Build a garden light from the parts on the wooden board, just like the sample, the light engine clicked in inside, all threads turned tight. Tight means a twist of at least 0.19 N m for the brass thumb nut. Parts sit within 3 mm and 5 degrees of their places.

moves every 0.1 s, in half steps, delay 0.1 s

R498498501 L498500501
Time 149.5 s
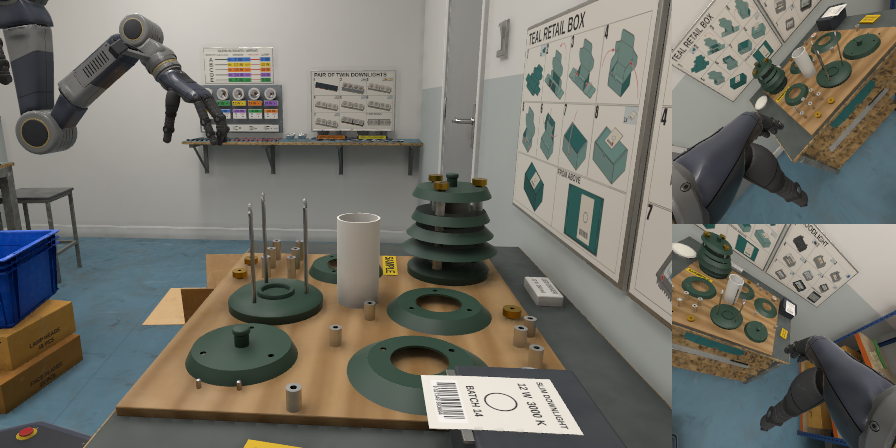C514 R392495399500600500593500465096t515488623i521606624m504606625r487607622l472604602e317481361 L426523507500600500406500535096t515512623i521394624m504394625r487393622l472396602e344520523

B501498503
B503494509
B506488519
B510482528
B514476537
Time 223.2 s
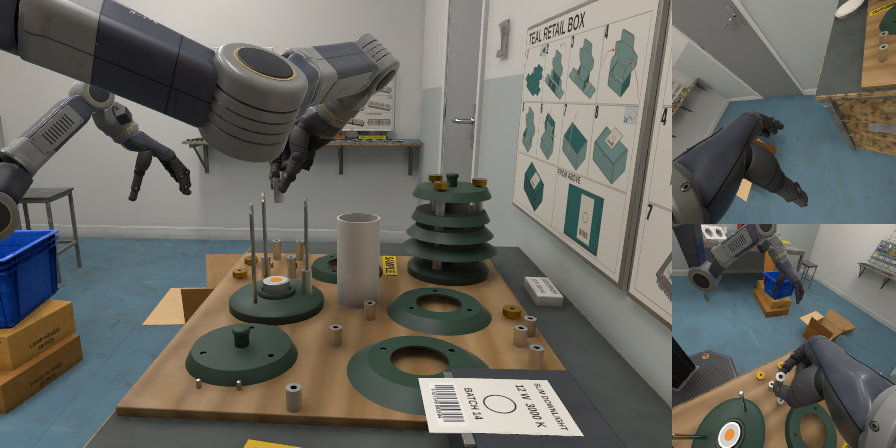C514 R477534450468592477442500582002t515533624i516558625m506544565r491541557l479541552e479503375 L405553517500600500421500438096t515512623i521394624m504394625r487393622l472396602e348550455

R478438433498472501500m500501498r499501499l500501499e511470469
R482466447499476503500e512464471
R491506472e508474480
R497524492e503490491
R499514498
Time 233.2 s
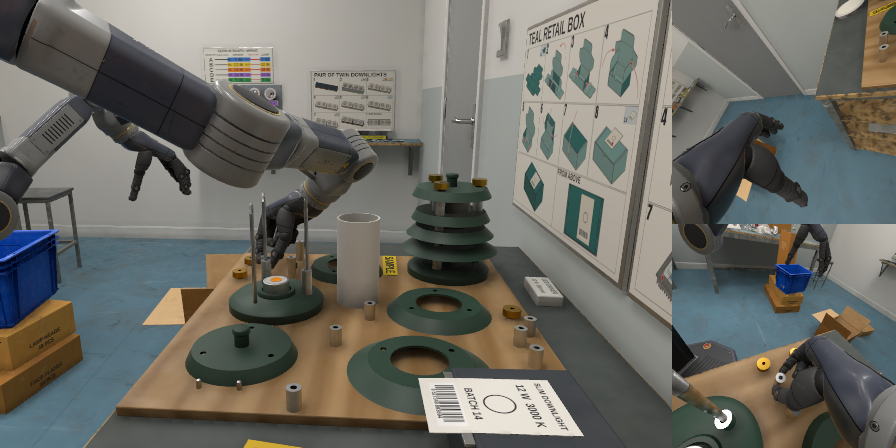C514 R470571458469591474437500577008t515530624i515562626m507543574r490541566l478539560e473512385 L405553517500600500421500438096t515512623i521394624m504394625r487393622l472396602e348550455

Rt500503500i501494500
Rt500501500i500497499
Rt501506498i501494497m500500499r500500499l501500499
Rt501511497i501491496m500500497r500500497l501500497
Rt501512496i502490496
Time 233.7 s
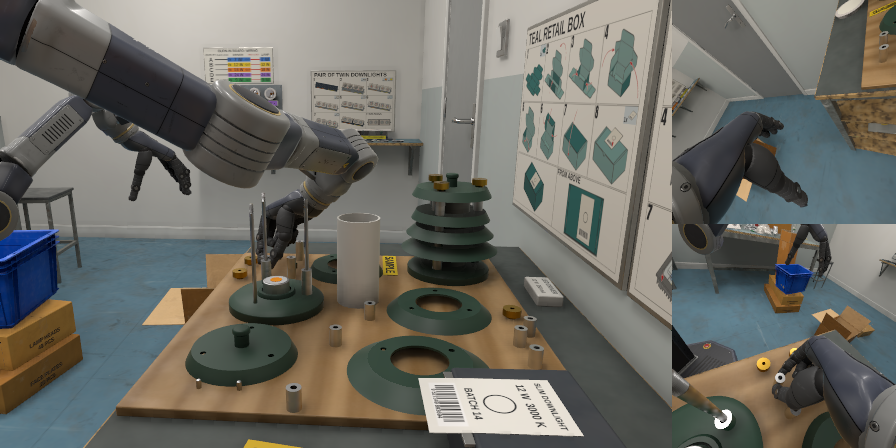C514 R470571458469591474437500577005t515531624i516558625m507544574r490541565l479539559e473512385 L405553517500600500421500438096t515512623i521394624m504394625r487393622l472396602e348550455

R499488498m500500497r500500497l501500497
R499466498t500509498i501491498m500500497r500500497l501500497e511484495
R499440498500502500500t500505499i500495499m500500497e517476489
R498420497t500504499i500496499m500500497r500500497l500500498e518472483
R498406489500506500500m500500497r500501498l500501499e520472475
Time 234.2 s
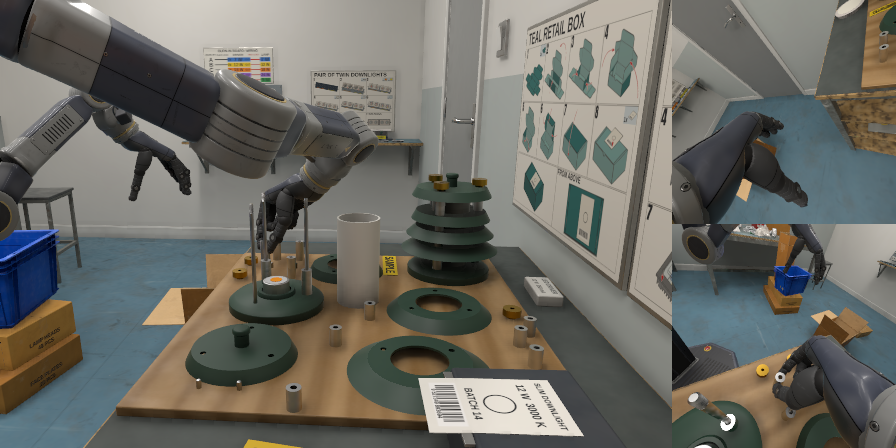C514 R470562458468591475437500578004t515532624i516558626m507544569r490540561l479539555e475509383 L405553517500600500421500438096t515512623i521394624m504394625r487393622l472396602e348550455

R500402478498512501500e518472459
R501404466498520501500t501505499i501495499e516476444
R501410454501526502500l500501500e512482427
R501416444501532502500
R502422434500540500500t501507498i501493497
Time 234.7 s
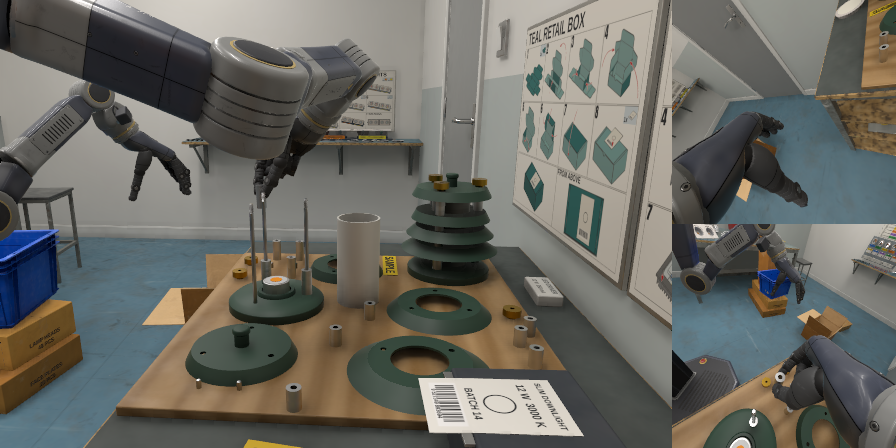C514 R470536449465591481452500588004t515531624i516559626m507544566r490541559l479541554e480502368 L405553517500600500421500438096t515512623i521394624m504394625r487393622l472396602e348550455

R504430426500546500500t501508498i501492497m500501499r500501499l500500499
R503438417498550501500t501509497i501492497m500501498r500501498l500501498
R502446412499552503500t501510497i501491497e461498389
R503456410499554503500t501511497i502490497m500500498r499501498e447498387
R503484417500550500500l500500499e435512402
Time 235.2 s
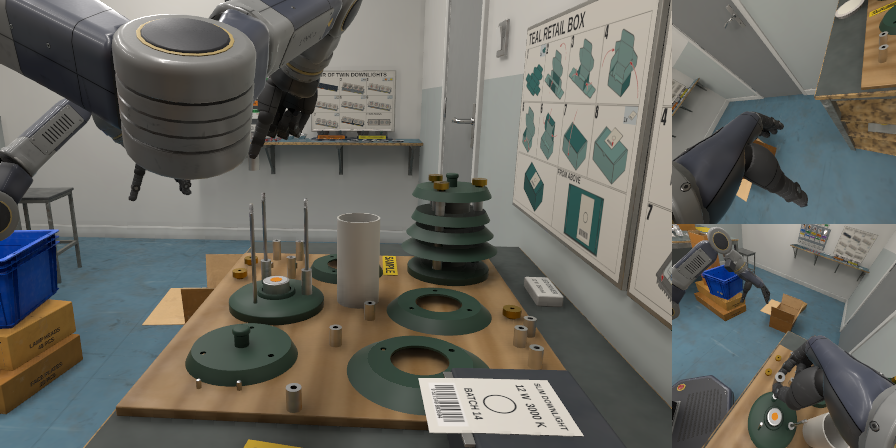C514 R472519428459591499497500600004t515532624i516558625m507545564r490542557l478542552e474502338 L405553517500600500421500438096t515512623i521394624m504394625r487393622l472396602e348550455

R501526432500542500500e429532425
R499548458498526501500
R499546484498510501500t501508498i501491497 L498500501
R499532498t501507498i501492497
R498514501500500500500t500504499i500496499
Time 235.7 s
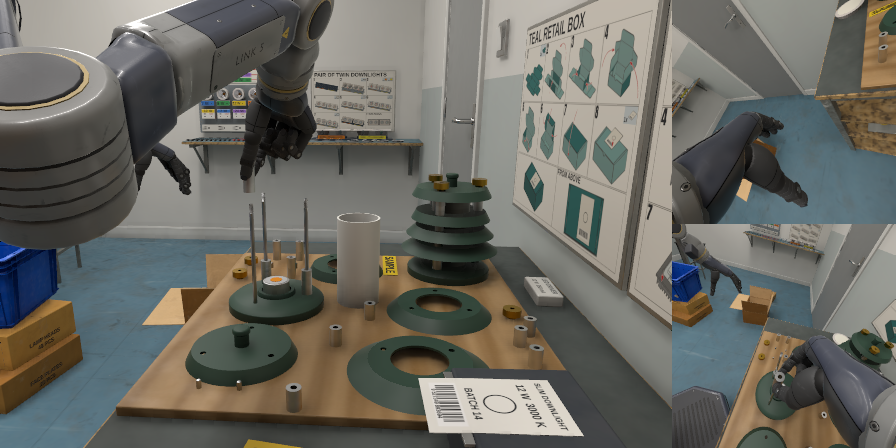C514 R472526416460591510524500597004t515532624i516558626m507545563r490543556l478542551e458509321 L405553517500600500421500438096t515512623i521394624m504394625r487393622l472396602e349550456

R499504498m500500502r500500501l501499501
Rr500499502l501499502
Rm500500502
hold
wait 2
Rm500500501r500500501l500500501
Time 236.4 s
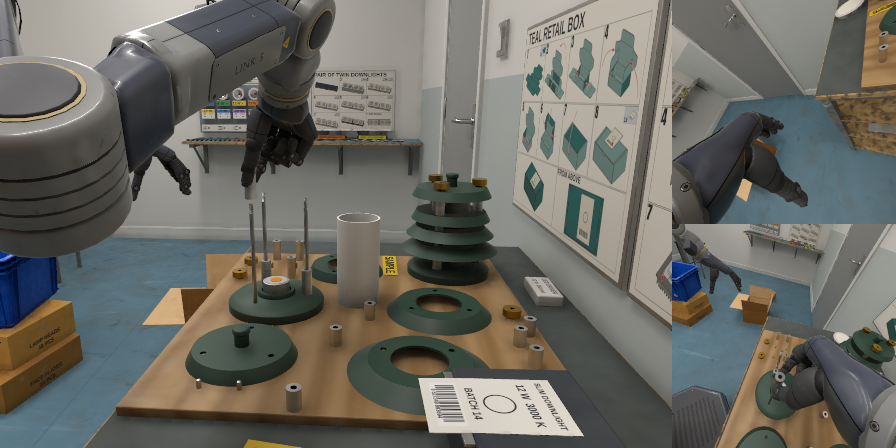C514 R472528416460591510524500597005t515532624i516559626m507545566r490542558l478541553e457510321 L405553517500600500421500438096t515512623i521394624m504394625r487393622l472396602e349550455

R497498502
hold
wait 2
R497502499
R497506499
R497506499
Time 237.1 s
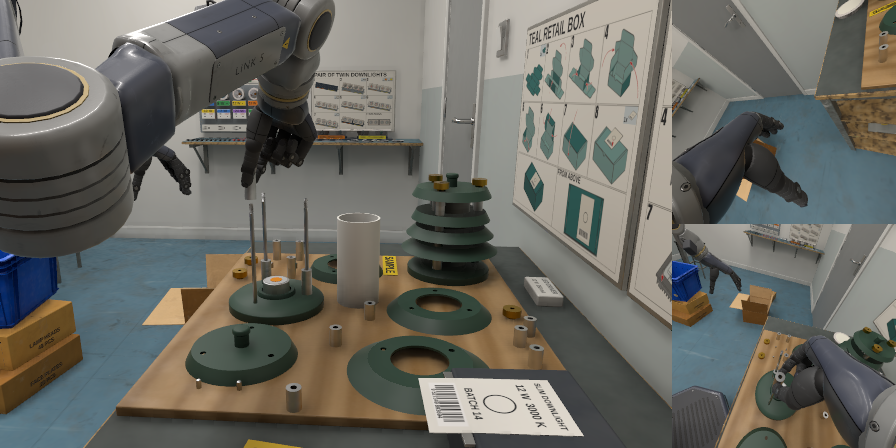C514 R472528416460591510524500597005t515532624i516559626m507544566r490542559l478541554e457510321 L405553517500600500421500438096t515512623i521394624m504394625r487393622l472396602e349550456

R498506501
R498508501
R497510499
R496510498
R497508499
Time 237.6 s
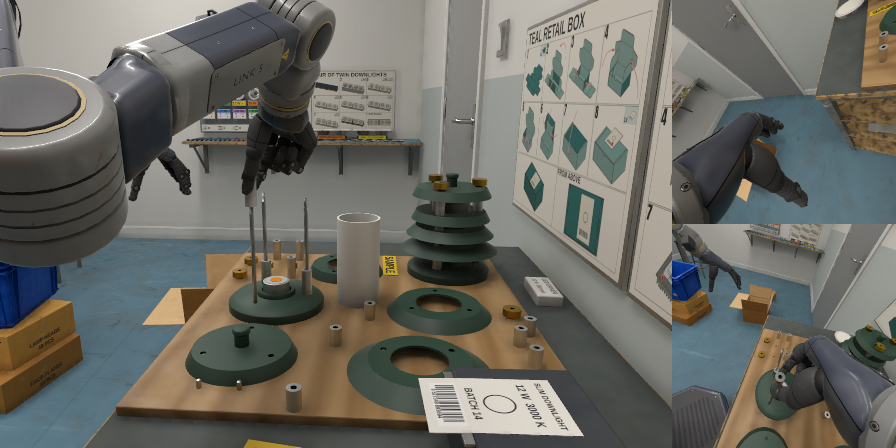C514 R472531416460591510524500597005t515532624i516559626m507544566r490542559l478541554e456512321 L405553517500600500421500438096t515512623i521394624m504394625r487393622l472396602e349550456

R497506499
hold
R497500499
hold
hold
R497518499t501508498i501491497
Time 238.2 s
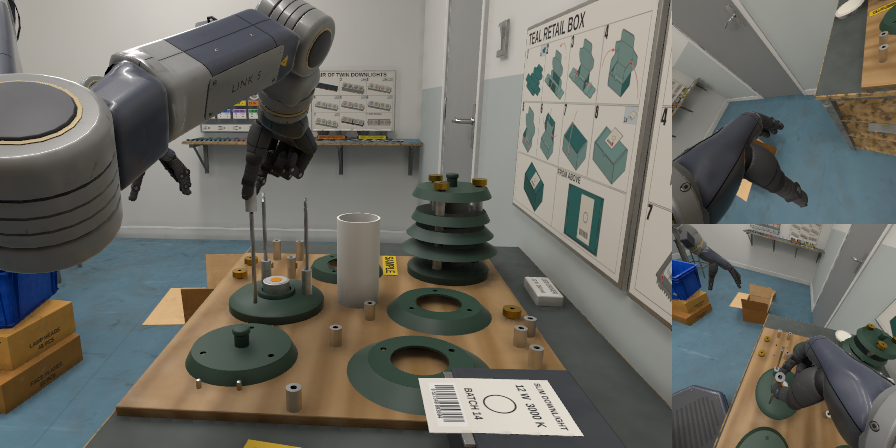C514 R472532416460591510524500597005t515532624i516559626m507544566r490542559l478541554e455513321 L405553517500600500421500438096t515512623i521394624m504394625r487393622l472396602e349550456

R497538499t502509497i502490496m500500498r500501498l501501498e486514500
R497556499t502510497i502489496e478520500
R497570499t502511497m500500497r500501498l500501498e473530503
R496578501t502513497i502487496r500501498e470536505
R494578499t502515496i502485495l500500499e471534507
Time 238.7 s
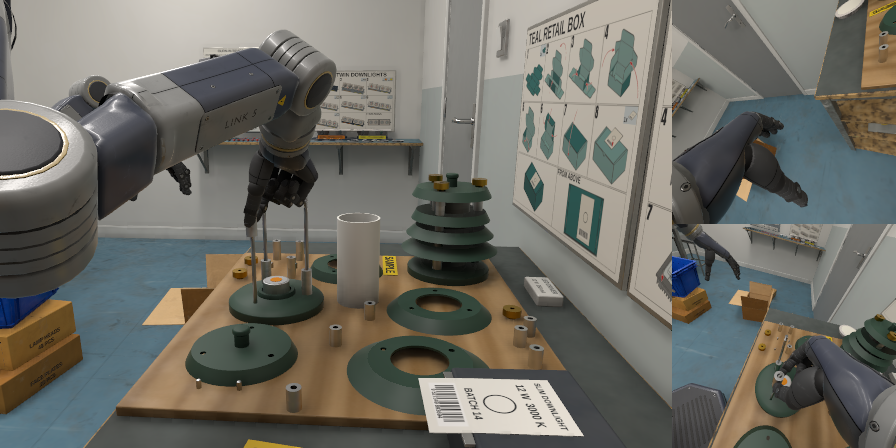C514 R473544416460591510524500597003t515533624i516557625m507545564r490543557l478542552e451518321 L405553517500600500421500438096t515512623i521394624m504394625r487393622l472396602e348550455

R494576499t503517494i503482493e474530508
R496572501t503519493i504480491e477526508
R496558501t503520492i504478490
R494540502t504520492
R493520500t506519493i500478490
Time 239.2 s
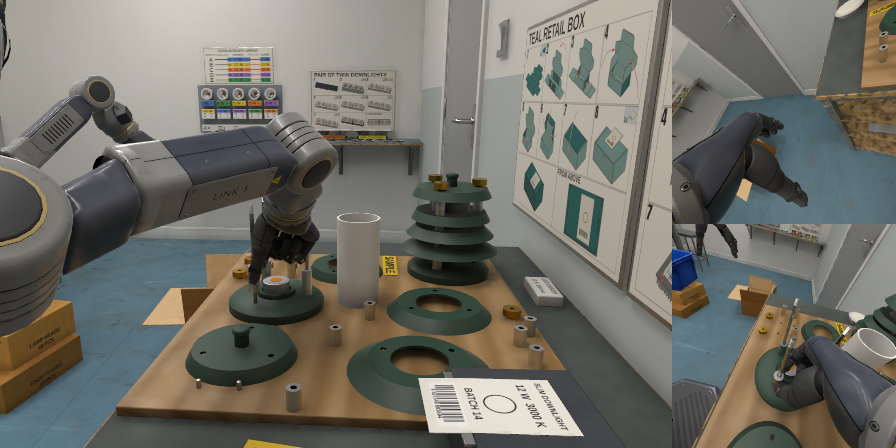C514 R473563416460591510524500597001t513535623i520557625m507544563r490543556l478542551e444525323 L405553517500600500421500438096t515512623i521394624m504394625r487393622l472396602e349550455

R494506499t508518493i501478490
hold
hold
Rt509519493
hold
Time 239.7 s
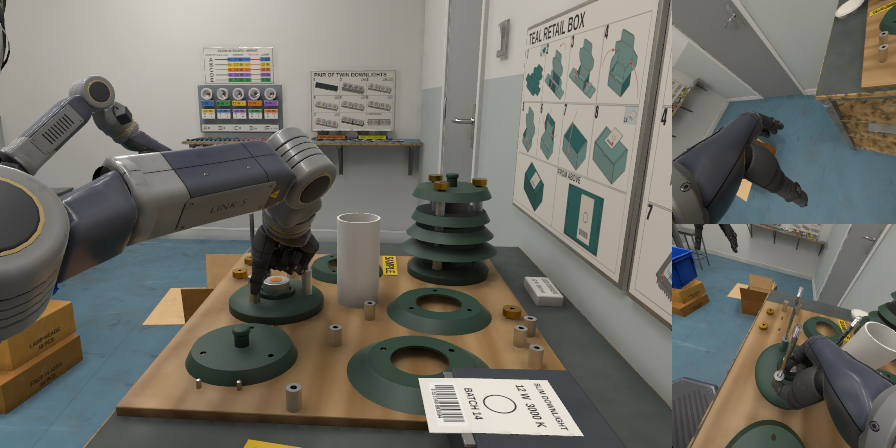C514 R473566416460591510524500597000t513535623i517557625m507544563r490543556l478542551e443526324 L405553517500600500421500438096t515512623i521394624m504394625r487393622l472396602e349550455

hold
R493502500
R493504500
R493504500
hold
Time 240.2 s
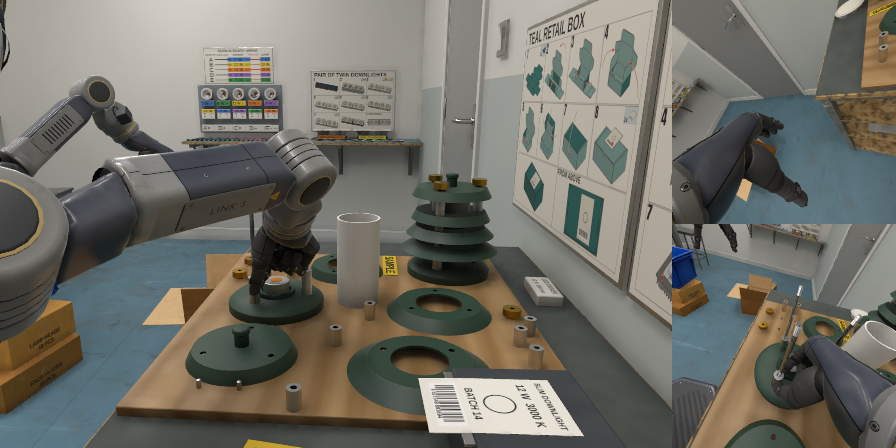C514 R473567416461591510524500597001t515535623i517557625m507544563r490543556l478542551e443527324 L405553517500600500421500438096t515512623i521394624m504394625r487393622l472396602e349550455

hold
hold
Rt503510497i501489496
Rt499500500i500499500
Rt500499500i500501500
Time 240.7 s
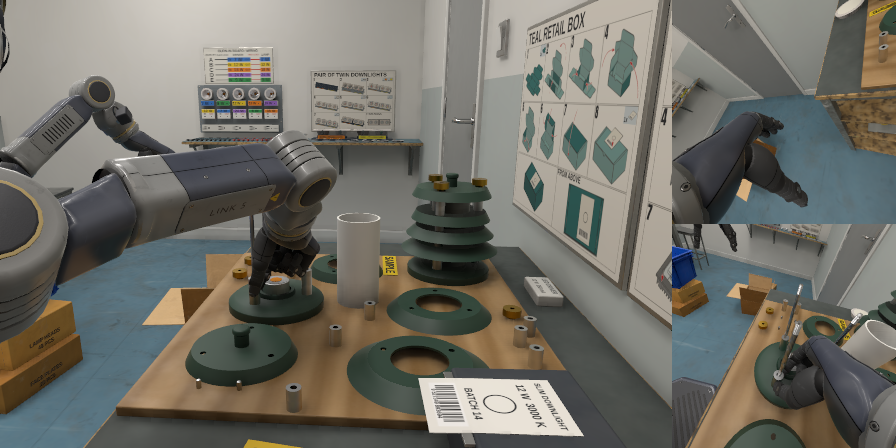C514 R473567416461591510524500597001t515534623i516557625m507544563r490543556l478542551e443527324 L405553517500600500421500438096t515512623i521394624m504394625r487393622l472396602e349550455

Rt501498500i501502500
Rt501497500i500503500
Rt501492500i499508499m500500502r500499502l500499501
Rt501491500i499509499m500497504r500498505l500500503
Rt500495501i499506500m499499507r500499504l500499503
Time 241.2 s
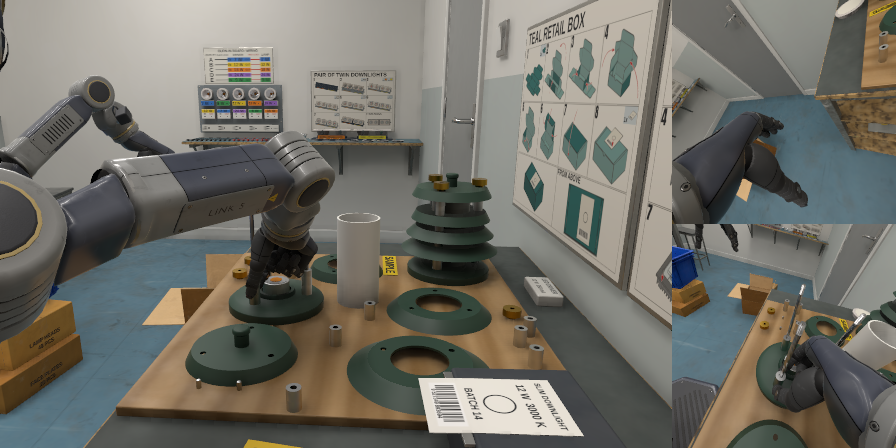C514 R472567416460591510524500597011t515528624i516564625m507544564r490543557l478541552e443527324 L405553517500600500421500438096t515512623i521394624m504394625r487393622l472396602e349550455

Rt500499501m499500506r500497504l501498506
Rm500501506r500498504
R498488501t500501500m500500502l500500503
R498466501m500500502r500500502l500500502
R497438499m500500502r500500502
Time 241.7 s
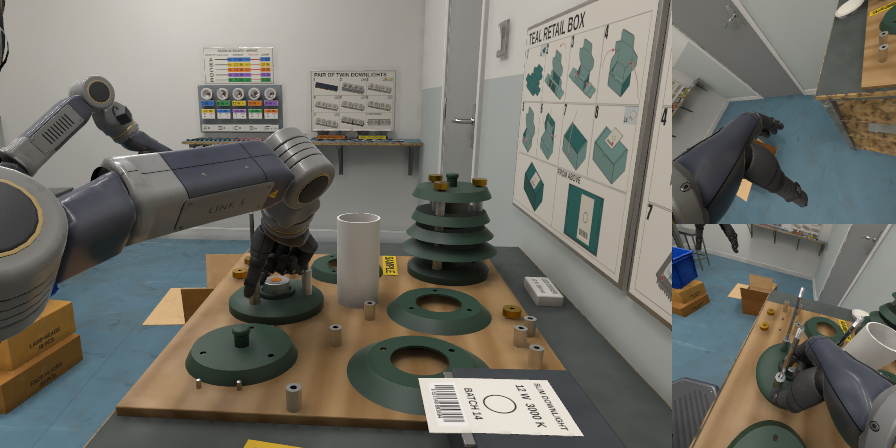C514 R472565416460591510524500597016t515525625i515568625m506543572r490540564l478540558e443526324 L405553517500600500421500438096t515512623i521394624m504394625r487393622l472396602e349550455

R499414498e530468487
R497404499l501500501e536460488
R497402499r500501501e538458492
R497416499
R498438501
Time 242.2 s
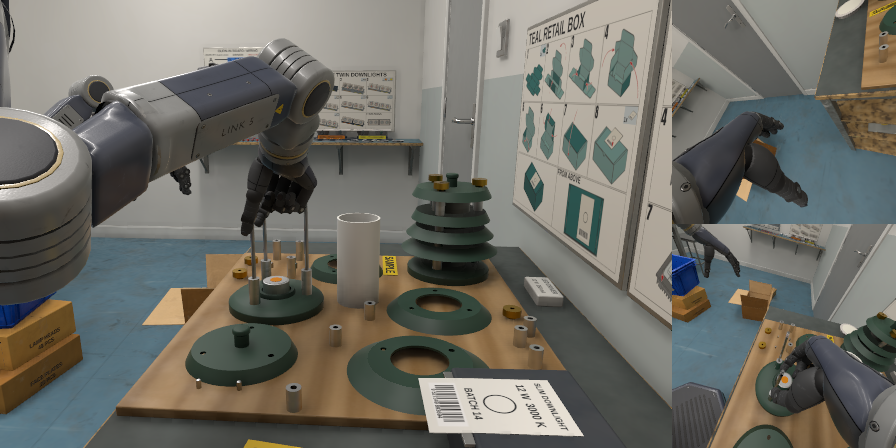C514 R472542416461591510524500597015t515525624i515569625m507543574r490540566l479539560e450518321 L405553517500600500421500438096t515512623i521394624m504394625r487393622l472396602e349550455

R498462501
R497482499
hold
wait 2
Rt500499500i500502500
Rt500491502i499511502
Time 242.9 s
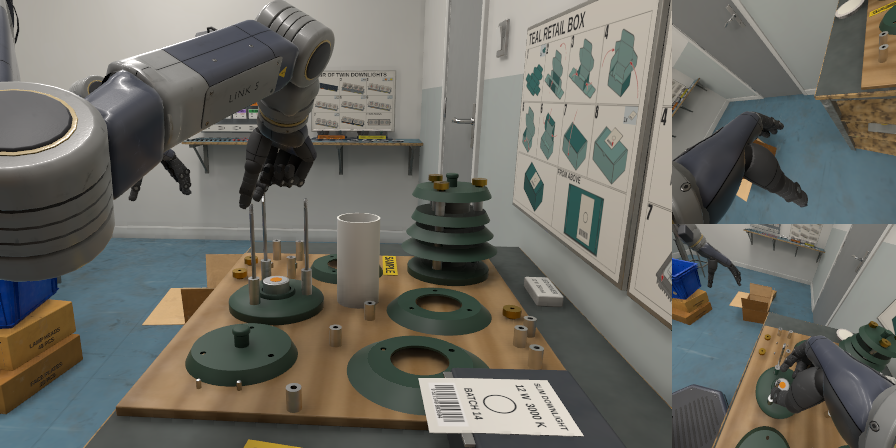C514 R472535416460591510524500597015t515525624i515569625m507543574r490540566l479539560e454514321 L405553517500600500421500438096t515512623i521394624m504394625r487393622l472396602e349550455

Rt500478502i499524502
Rt500469499i500530498
Rt500472497i501525496
hold
hold
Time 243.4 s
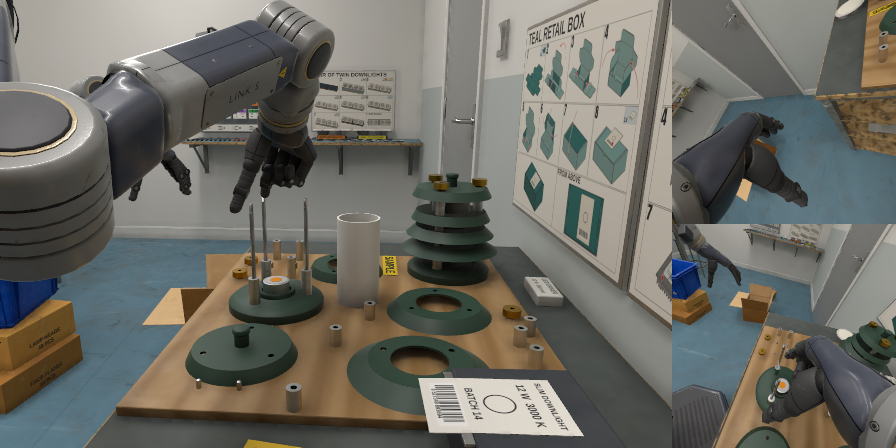C514 R472535416460591510524500597065t515492624i515600625m507543574r490540566l479539560e454514321 L405553517500600500421500438096t515512623i521394624m504394625r487393622l472396602e349550455

Ri500503499
hold
hold
hold
R512504482498512494500t500513501i500492501
R530508461497524488500t500516500i500489501
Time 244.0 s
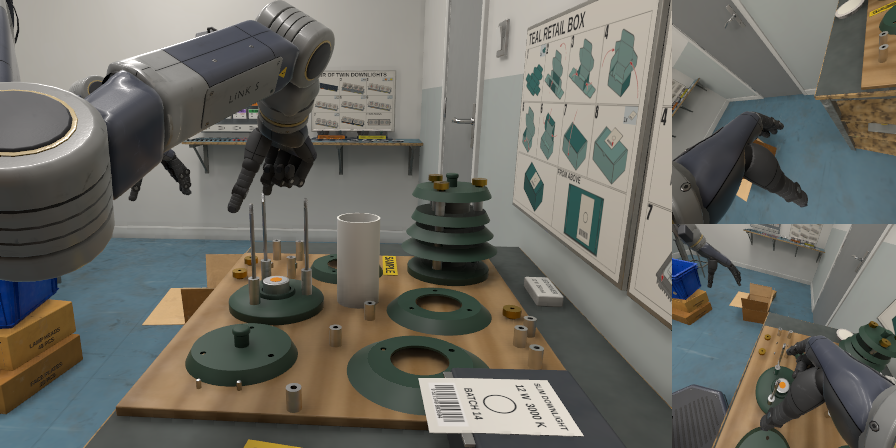C514 R473535416461591510525500597070t515488623i515605624m507543574r490540566l479539560e454514321 L405553517500600500421500438096t515512623i521394624m504394625r487393622l472396602e349550455

R542512441493534483500t500515498i500488501e450498461
R554516429490542478500t500510492i500492498e444496458
R559518423487546477500t500511485i499490490e442500464
R562520423486548478500i500488484e449502474
R563522425483548478500t500504500i500494497r500500499l500500499
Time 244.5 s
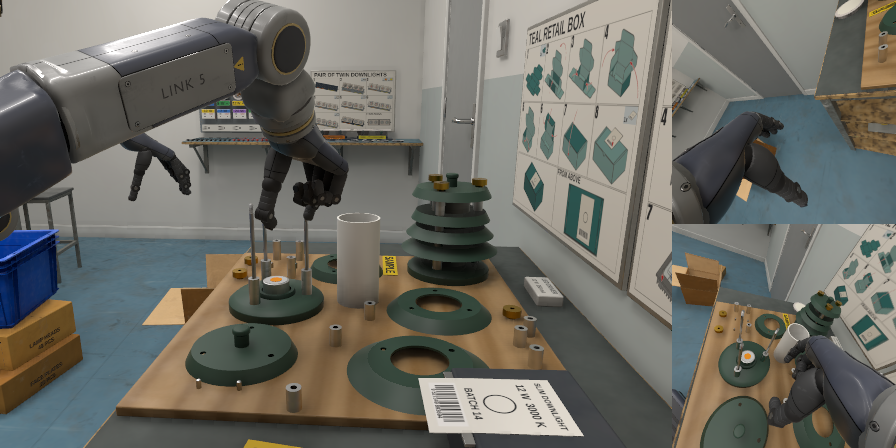C514 R488540398483598513559500581036t516512613i515584620m507543574r490540566l479539560e440514311 L405553517500600500421500438096t515512623i521394624m504394625r487393622l472396602e349550455

R561526426481546479500t500500499i500501497r499500500l500499500
R558536428479544483500t500502498i500499499r499500500l500500499
R555550435481544486500t500508494i501491494m500500498r500500498l500500498
R549566444482538488500t501513496i502486496m500500497r501500497l501500497e484524513
R541580454485530491500t500498501i500502500m500500501r501500501l500500501e487528516
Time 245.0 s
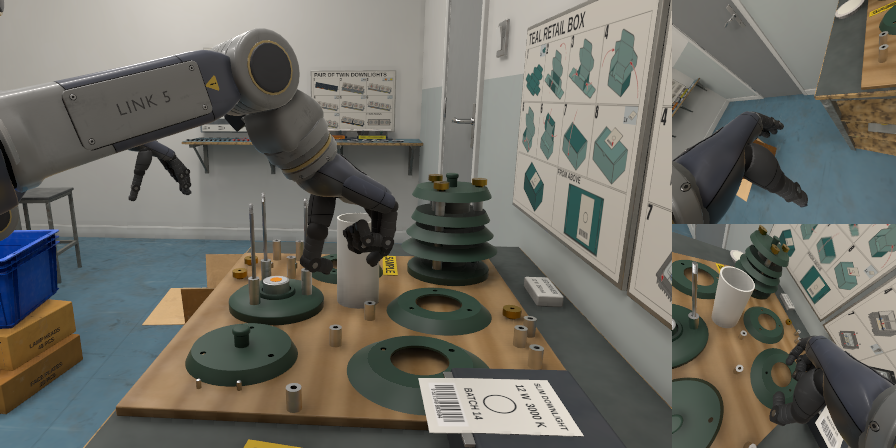C514 R506551378502600499587499549025t515519609i516575612m507543573r490540565l479539558e431518309 L405553517500600500421500438096t515512623i521394624m504394625r487393622l472396602e349550455

R527588468488522493500t500493500i499506497r500500502e483534521
R514590481492514496500l500500502
R504574492
R499550498i500501500
R499526498
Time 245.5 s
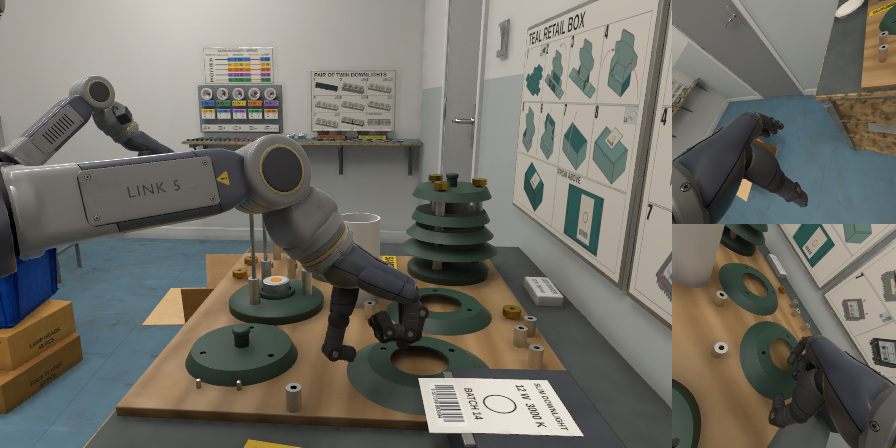C514 R512572372505599491593498536031t516515608i516579609m507543575r490540566l479539560e426526314 L405553517500600500421500438096t515512623i521394624m504394625r487393622l472396602e349550456

hold
R498500501
hold
hold
hold
R497514499498500501500
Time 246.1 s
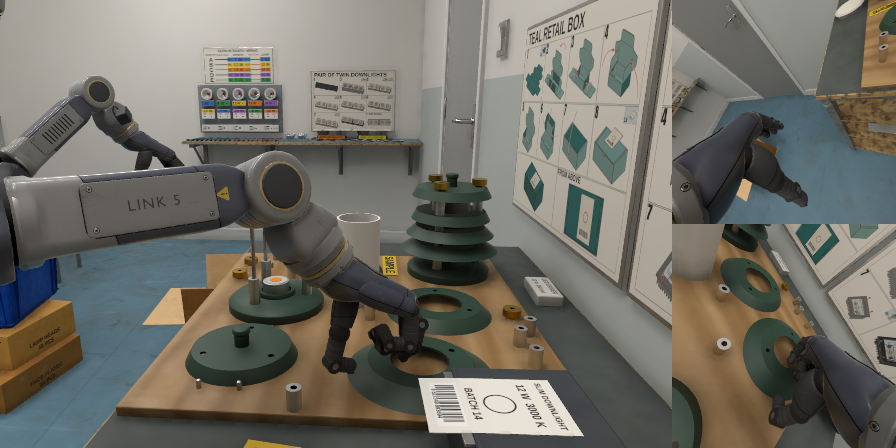C514 R512575372505599491593498536031t516515608i516579609m507543575r490540566l479539560e425527315 L405553517500600500421500438096t515512623i521394624m504394625r487393622l472396602e349550455

R498528501
R498528501
R498522501
R497512499
hold
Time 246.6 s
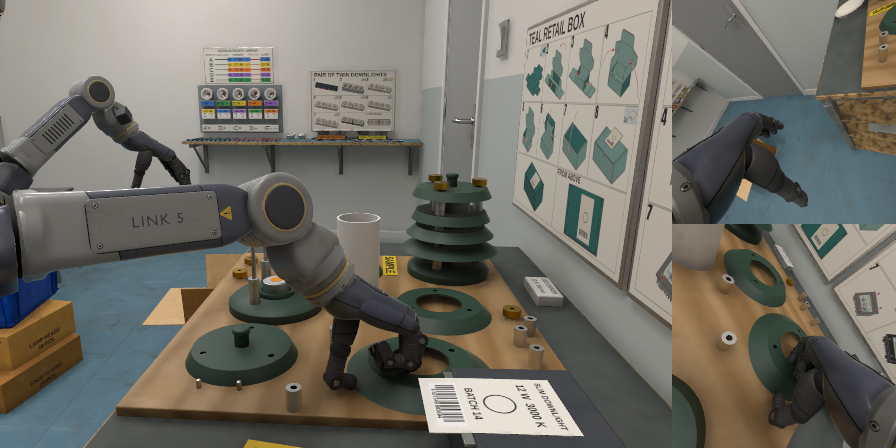C514 R512580372505599491593499536031t516514608i516579608m507543575r490540566l479539560e424529317 L405553517500600500421500438096t515512623i521394624m504394625r487393622l472396602e349550455

hold
Rt501503499i501496499
Rt501505499i501495499
hold
Rt500501500i500495500
Ri500495500
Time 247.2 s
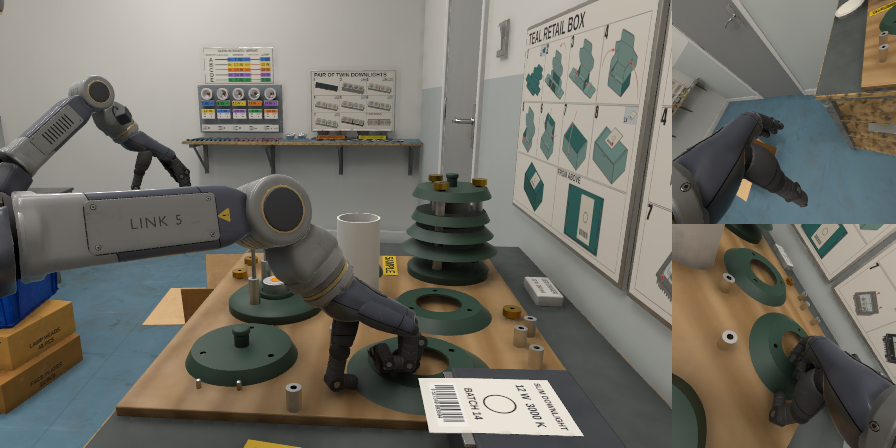C514 R512580372505599490593499536027t516517607i516576607m507543575r490540566l479539560e424529317 L405553517500600500421500438096t515512623i521394624m504394625r487393622l472396602e349550456

Rt500503500i500498500m500500499
Rt501505499i500497499m500500497r500500498l500500498
Rr500500497
Rt501505499m500500497l501500497
R500504500i500497500m500500497r500500497
R500502500
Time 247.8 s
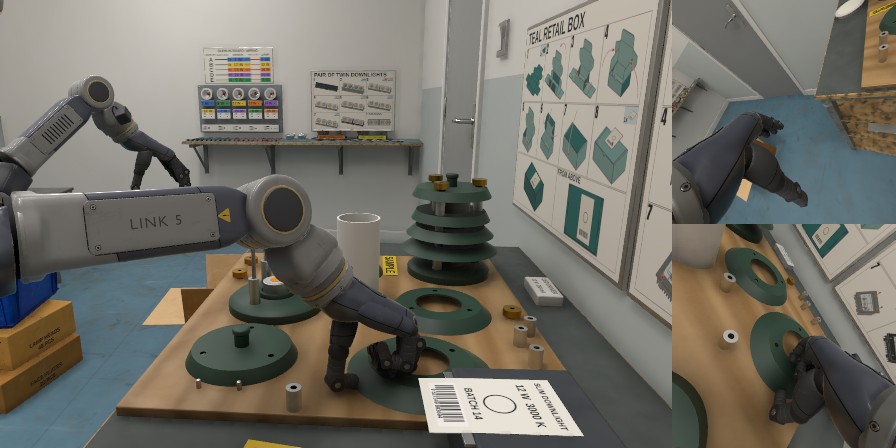C514 R511580372505599490593499536024t516519606i516574607m507543571r490540563l479539557e424529317 L404553517500600500421500438096t515512623i521394624m504394625r487393622l472396602e349550456

Rm500500498r500501498l500501498
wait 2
R500500500
hold
Rt501504500i501496499m500501499r500501499
R497500499
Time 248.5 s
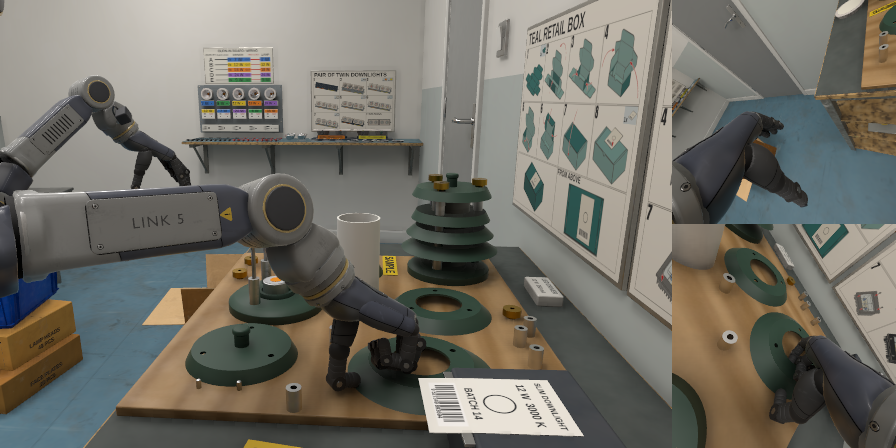C514 R512580372504599490593499536023t516520606i516574607m507543569r490541561l479540555e425529317 L405553517500600500421500438096t515512623i521394624m504394625r487393622l472396602e349550456

hold
Ri500497499m500500498r500500499l500501499
hold
Rm500499500
hold
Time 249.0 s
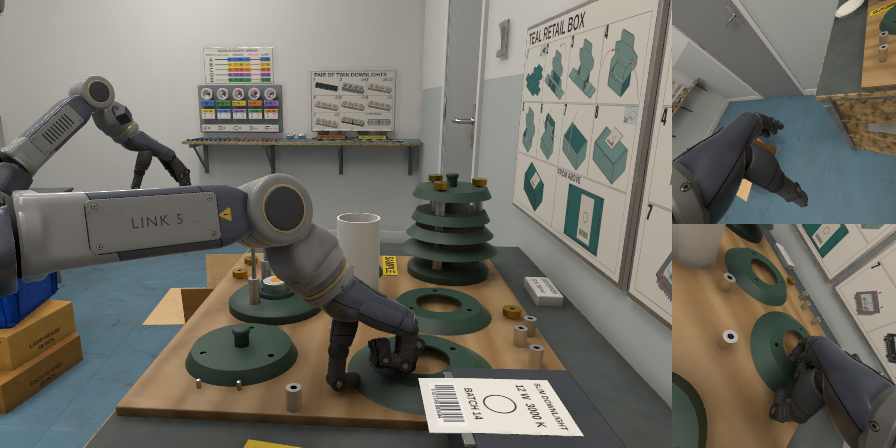C514 R511580372504599490593499536022t516521606i517572607m507544566r490541559l478541554e425529317 L405553517500600500421500438096t515512623i521394624m504394625r487393622l472396602e349550456

hold
hold
R500482500
R500462500
R498446501t500503500i500497500m500501500r500500501l500499501
R493436504500502500500r499500500l501500500
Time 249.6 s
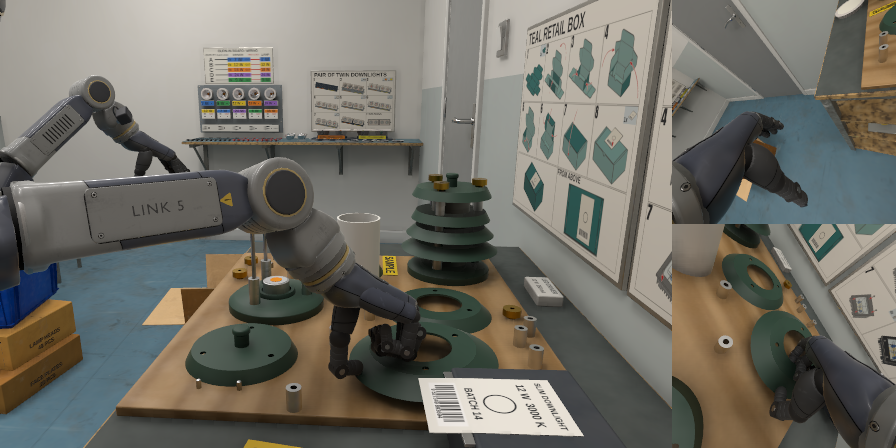C514 R512575372504599490593499536019t517523606i517572607m507543567r490541559l478541554e425528316 L405553517500600500421500438096t515512623i521394624m504394625r487393622l472396602e349550456

R486420512500504500500i500497499m500501499r499500499l500500499e521480488
R478406524500506500500t501503500i501497499r500501498e531478492
R466408539499510498500m500500498e538486503
R457418550500514500500m500500499e548494514
R449428560500518500500r500500501e561498527
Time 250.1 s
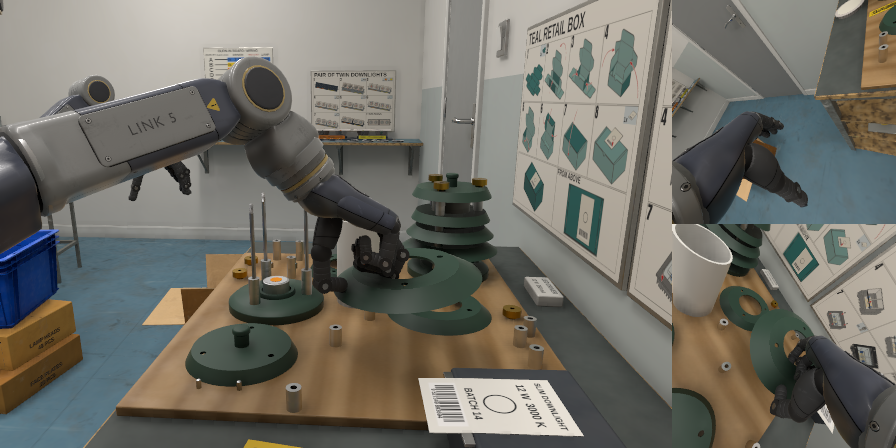C514 R506553378504599490595499530016t517525606i517569607m507544566r490542558l478541553e432523314 L405553517500600500421500438096t515512623i521394624m504394625r487393622l472396602e348550455

R443436566500518500500t500501500i500499500m500500502r500499502l501500501e572500541
R438446572500520500500m500500503l501499502e582500556
R438456572500520500500t500499500m500499503r500499503l501499503e585498571
R448468559500516500500m500499503e570498569
R461480543498512501500m500500503r500500502l500500502e553496558
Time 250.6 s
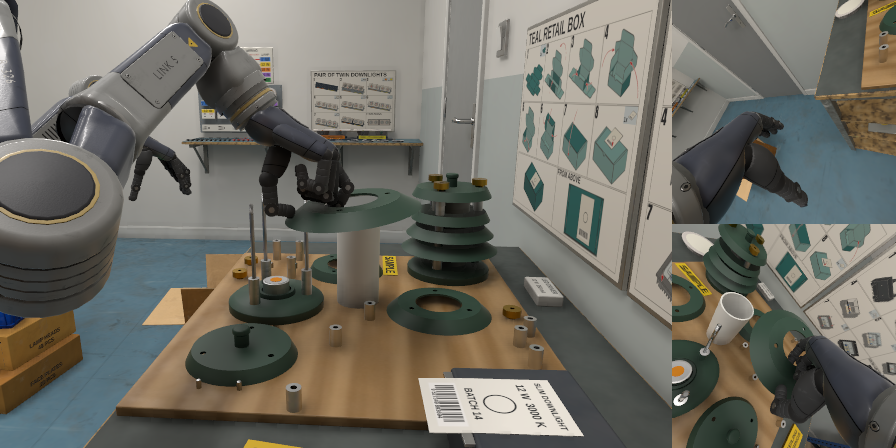C514 R490538397503599490599499513016t517525606i517570608m507544569r490541561l479540555e451523327 L405553517500600500421500438096t515512623i521394624m504394625r487393622l472396602e349550455

R467484536498510501500i500500499r500500502e553482547
R468482538500510500500m500500502l500500501e578428528
R464480543500510500500l500500501e604366527
R459480546500512500500i500499500e602336553
R453478553500516500500r500499501e583346582
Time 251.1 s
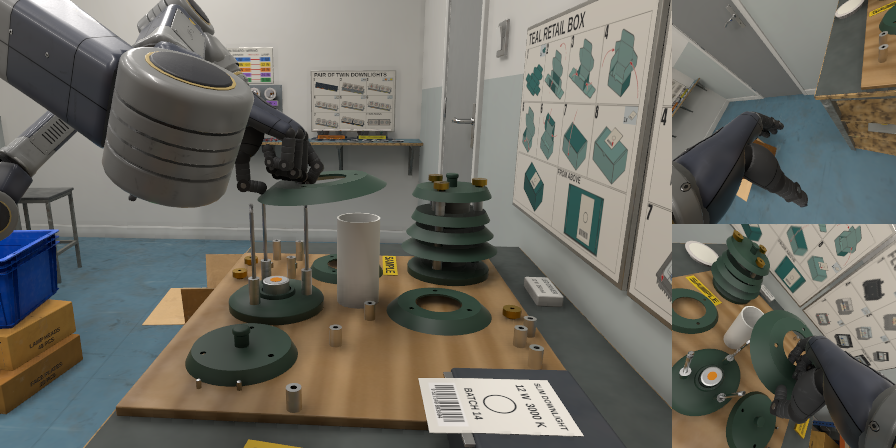C514 R481533408502599489600499502017t517525606i517570608m507543572r490541563l479540557e471507339 L405553517500600500421500438096t515512623i521394624m504394625r487393622l472396602e348550455

R444472561501518502500m500500501e556358617
R436472571501520502500l500500501e534372638 Le501498502
R439498567500518500500e511412632
R450532555498516501500e496458610
R470548531499510503500e494480567
